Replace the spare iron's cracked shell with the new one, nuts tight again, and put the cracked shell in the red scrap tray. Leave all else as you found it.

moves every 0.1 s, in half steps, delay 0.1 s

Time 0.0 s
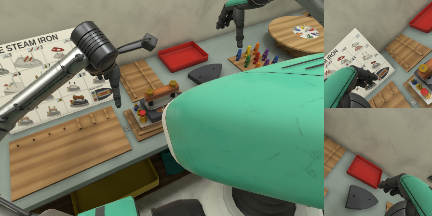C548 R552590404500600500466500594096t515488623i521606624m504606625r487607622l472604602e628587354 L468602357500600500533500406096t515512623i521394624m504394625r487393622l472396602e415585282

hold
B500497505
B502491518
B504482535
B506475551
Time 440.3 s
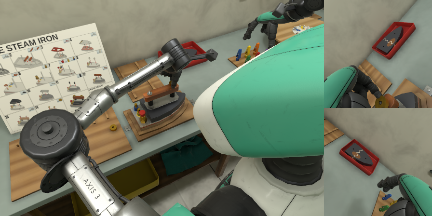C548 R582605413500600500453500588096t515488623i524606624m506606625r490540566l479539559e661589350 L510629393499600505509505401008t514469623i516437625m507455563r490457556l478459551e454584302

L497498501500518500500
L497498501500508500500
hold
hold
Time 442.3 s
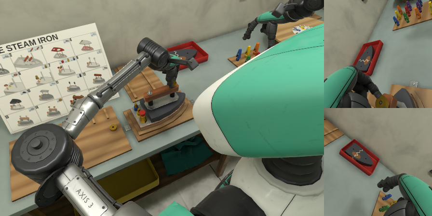C548 R582605413500600500453500588096t515488623i524606624m506606625r490540566l479539559e661589350 L509629393502600504456505410008t517469624i515437625m507455563r490457556l478459551e450590299

L499500502500520500500
hold
Lt499461480
hold
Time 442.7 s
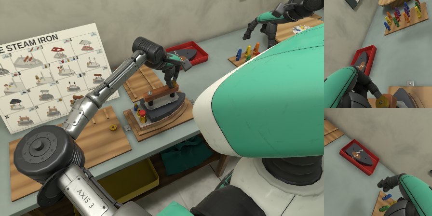C548 R582605413500600500453500588096t515488623i524606624m506606625r490540566l479539559e661589350 L509629393502600504451505413008t517469624i515437625m507455563r490457556l478459551e450591299

L500500500500502500500
L499500502500512500500
L499500502500522500500
L499500502500528500500
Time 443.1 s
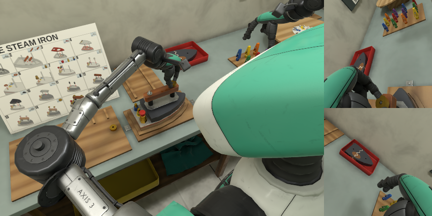C548 R582605413500600500453500588096t515488623i524606624m506606625r490540566l479539559e661589350 L509629393502600504445505416008t517469624i515437625m507455563r490457556l478459551e451592300

L499500502500528500500
L500500500501518498500
Lt498461480i508541476
hold
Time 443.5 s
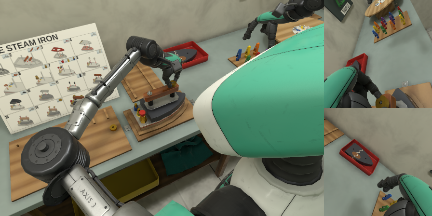C548 R582605413500600500453500588096t515488623i524606624m506606625r490540566l479539559e661589350 L509629393504600504436505424008t517469624i515437625m507455563r490457556l478459551e451594301

hold
L499500502500510500500
L499500502500518500500
L499500502500522500500
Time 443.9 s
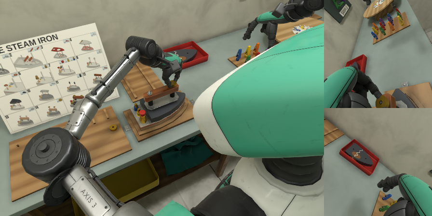C548 R582605413500600500453500588096t515488623i524606624m506606625r490540566l479539559e661589350 L509629393504600503431505427008t517469624i515437625m507455563r490457556l478459551e452595301

L501500503500522500500
L500500500500520500500
L500500500500520500500
Lt497462481
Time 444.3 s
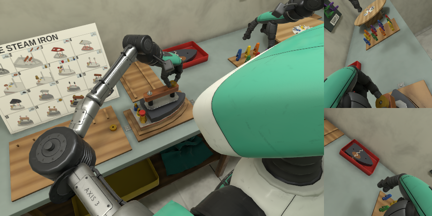C548 R582605413500600500453500588096t515488623i524606624m506606625r490540566l479539559e661589350 L509629393504600503422505437008t517469623i515437625m507455563r490457556l478459551e454597303

hold
hold
hold
hold
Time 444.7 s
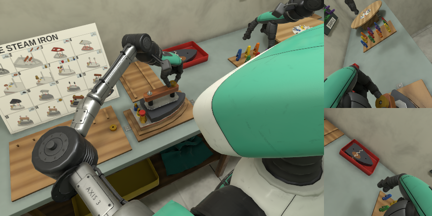C548 R582605413500600500453500588096t515488623i524606624m506606625r490540566l479539559e661589350 L509629393504600503421505439008t516469623i515437625m507455563r490457556l478459551e454597304

L499500502500512500500
L499500502500520500500e511498510
L499500502500524500500
L500500500502524501500
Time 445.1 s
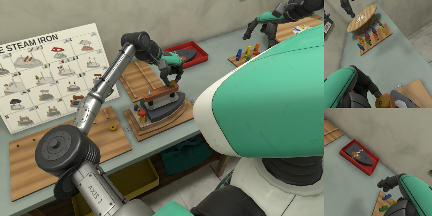C548 R582605413500600500453500588096t515488623i524606624m506606625r490540566l479539559e661589350 L509629393504600502414505449008t516469624i515437625m507455563r490457556l478459551e456597305

L500502500500524500500
L499502502500522500500
L499500502500514500500
hold
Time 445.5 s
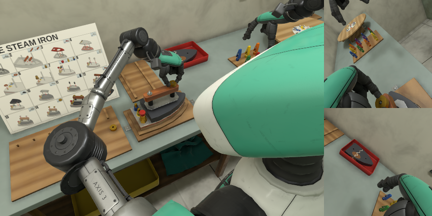C548 R582605413500600500453500588096t515488623i524606624m506606625r490540566l479539559e661589350 L509629393505600502409505459008t516469623i515437625m507455563r490457556l478459551e458598307

hold
L500500500500510500500
L500500500500518500500
L501502503500522500500
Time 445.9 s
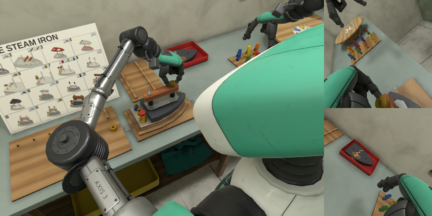C548 R582605413500600500453500588096t515488623i524606624m506606625r490540566l479539559e661589350 L509629393505600502406505466008t516469623i515437625m507455563r490457556l478459551e459598309

L502502501500522500500
L500500500500522500500
L500502500500520500500
L502502501500514500500
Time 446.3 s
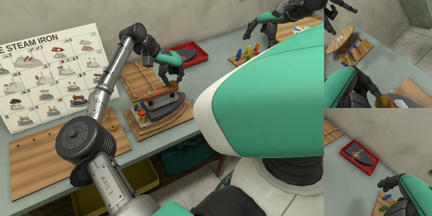C548 R582605413500600500453500588096t515488623i524606624m506606625r490540566l479539559e661589350 L509629393505600501403505478008t516469623i515437625m507455563r490457556l478459551e463598311

Lt496462480i508542475
hold
hold
Lt497470487i506533484
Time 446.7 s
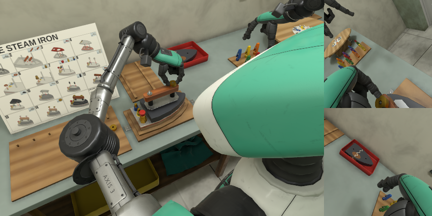C548 R582605413500600500453500588096t515488623i524606624m506606625r490540566l479539559e661589350 L509629393505600501402505480008t516469623i515437625m507455563r490457556l478459551e464598312

Lt498489497i502512497
Lt500501500i500499500
Lt500501500i500498500
Lt500501500i500498500
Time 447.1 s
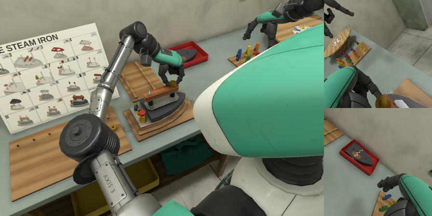C548 R582605413500600500453500588096t515488623i524606624m506606625r490540566l479539559e661589350 L509629393505600501402505480012t516472624i515434625m507455563r490457556l478459551e464598312

L500500500t499501500i500498500
Lt499506500i500495500m500501502r500501501l500501501
Lt499507500i500494500m500501506r500501502l501502503
Lt499505500i500497500m500502507r500501505l501502505
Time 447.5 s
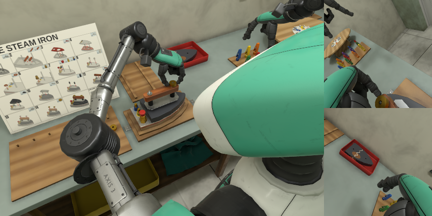C548 R582605413500600500453500588096t515488623i524606624m506606625r490540566l479539559e661589350 L509629393505600501402505480018t516476624i515430625m507456565r490458557l478460552e464598312

Lm500501507r500501504
Lm500500506r500501507
Lt500499500l500499503
Lr500501504l500500503
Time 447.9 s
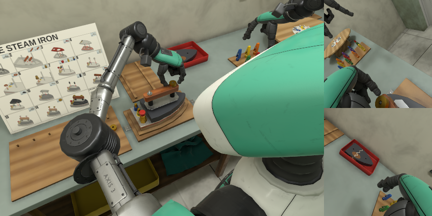C548 R582605413500600500453500588096t515488623i524606624m506606625r490540566l479539559e661589350 L509629393505600501402505480020t515478624i515429625m507457573r490460564l479461556e464598312

Lr500500502l500500503
hold
L500500500500492500500
L500500500499452502500e457498466
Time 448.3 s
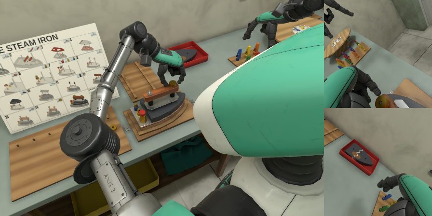C548 R582605413500600500453500588096t515488623i524606624m506606625r490540566l479539559e661589350 L510629393505600501402505479019t515477624i515429625m507457574r490460566l479461559e464598312

L499500497499412502500
L498498495500394500500
L499496496503396499500e452458448
L503496497503402499500
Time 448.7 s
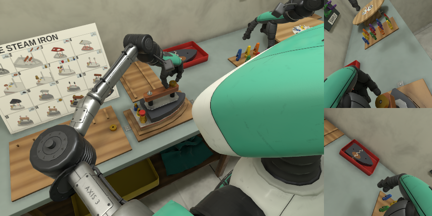C548 R581605413500600500453500588096t515488623i524606624m506606625r490540566l479539559e661589350 L509629393502600503437504423019t515477624i515429625m507457574r490460566l479461559e452593301

L504498499503404499500
L504500499501400498500e510464508
L502498501500392500500
L502498501500384500500
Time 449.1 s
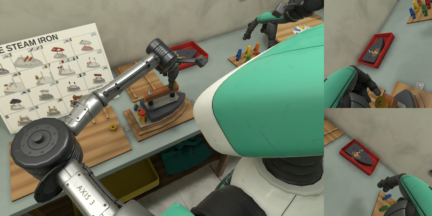C548 R582606413500600500453500588096t515488623i524606624m506606625r490540566l479539559e661589350 L509629393500600504503504400019t515477624i515429625m507457574r490460566l479461559e453585302

L502498501502380501500e572468561
L500498500499380502500
L501498498497382501500e599488568
L501498498497396501500t500498500i500503500
